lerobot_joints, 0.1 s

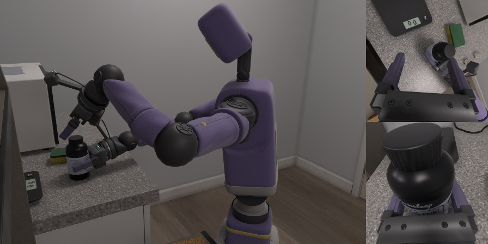R joints 67 -11 -69 51 -149 10 19, 505 220 916, 60 78 -17, 80 -61 0, 61. L joints 106 77 -71 106 -98 74 -132, 438 295 1066, 70 -9 -71, 19 -93 30, 68. Torso joints 293. Camera -38 902 1315, 28 -91 -32, -96 -30 1
{"right_j1.pos": 66.7, "right_j2.pos": -10.7, "right_j3.pos": -68.7, "right_j4.pos": 51.1, "right_j5.pos": -148.6, "right_j6.pos": 9.9, "right_j7.pos": 19.1, "right_grip.pos": 90, "left_j1.pos": 105.6, "left_j2.pos": 76.7, "left_j3.pos": -70.9, "left_j4.pos": 105.9, "left_j5.pos": -97.9, "left_j6.pos": 74.0, "left_j7.pos": -131.8, "left_grip.pos": 100, "t1.pos": 293.1}

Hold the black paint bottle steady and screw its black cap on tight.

{"right_j1.pos": 66.7, "right_j2.pos": -10.7, "right_j3.pos": -68.7, "right_j4.pos": 51.1, "right_j5.pos": -148.6, "right_j6.pos": 9.9, "right_j7.pos": 19.1, "right_grip.pos": 75, "left_j1.pos": 105.6, "left_j2.pos": 76.7, "left_j3.pos": -70.8, "left_j4.pos": 105.7, "left_j5.pos": -97.7, "left_j6.pos": 74.0, "left_j7.pos": -131.8, "left_grip.pos": 100, "t1.pos": 293.1}
